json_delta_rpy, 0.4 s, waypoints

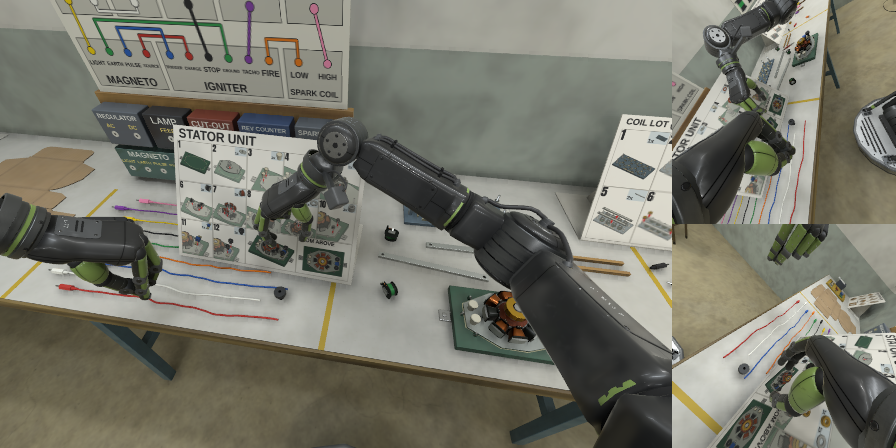R 494 49 943, 0 1 -100, 2 100 1, 41, tips 15 19 124, 24 75 125, 6 75 125, -10 40 66, -21 39 59. L 360 248 1005, -1 0 -100, -36 93 0, 0, tips 15 -46 123, 24 -49 125, 6 -47 124, -10 -42 58, -22 -41 53. Base. Head -6 46. Camera 104 -5 1376, 69 -7 -72, -10 -100 0

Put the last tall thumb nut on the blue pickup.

{"right": {"position": {"x": -32.5, "y": 32.1, "z": -41.9}, "rotation": {"roll": 0.0, "pitch": 0.1, "yaw": 0.5}, "thumb": {"thumb_x": 0.1, "thumb_y": -0.2, "thumb_z": 0.0}, "index": {"index_x": 0.0, "index_y": 0.4, "index_z": 0.0}, "middle": {"middle_x": 0.0, "middle_y": 0.4, "middle_z": 0.0}, "ring": {"ring_x": -0.1, "ring_y": -0.1, "ring_z": 0.0}, "little": {"little_x": 0.6, "little_y": -0.7, "little_z": -0.7}}, "left": {"position": {"x": -0.5, "y": -0.3, "z": 0.4}, "rotation": {"roll": 0.0, "pitch": -0.1, "yaw": 0.0}, "thumb": {"thumb_x": 1.0, "thumb_y": -6.1, "thumb_z": -2.2}, "index": {"index_x": -1.3, "index_y": 3.9, "index_z": -2.0}, "middle": {"middle_x": -0.1, "middle_y": 1.8, "middle_z": -1.1}, "little": {"little_x": 0.3, "little_y": 0.0, "little_z": 0.1}}, "head": {"pan": 0.0, "tilt": 0.1}}
